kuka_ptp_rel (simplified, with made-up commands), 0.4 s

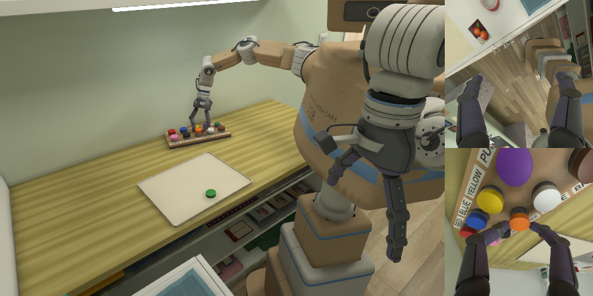R joints 96 68 -127 56 -49 37 -51, 394 -582 60, 24 28 -93, -76 65 0, 33, tips 0 -24 146, 0 26 146. L joints 11 146 22 132 -58 59 -113, 225 341 370, 0 0 -100, 0 -100 0, 126, tips 0 75 146, 0 -74 147. Torso joints 550. Base. Camera 465 595 661, -13 -84 -52, -98 17 -3

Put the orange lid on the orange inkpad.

R: PTP_REL {A1 0.02, A2 0.02, A3 0.25, A4 0.48, A5 -0.03, A6 -0.42, A7 0.31}
R: GRIP(18.1)
